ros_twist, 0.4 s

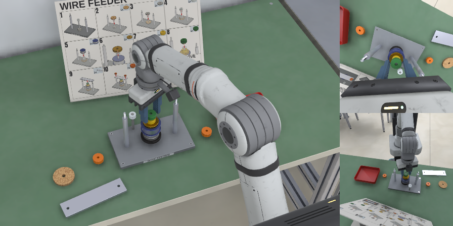R 598 -29 975, 0 0 -100, -19 98 0, 37. Camera -191 506 2099, 52 -39 -76, -59 -81 2

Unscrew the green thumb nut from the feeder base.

twist: {linear: {x: 0.000, y: 0.000, z: 0.002}, angular: {x: 0.00, y: 0.00, z: 1.36}}
gripper: {position: 0.019}
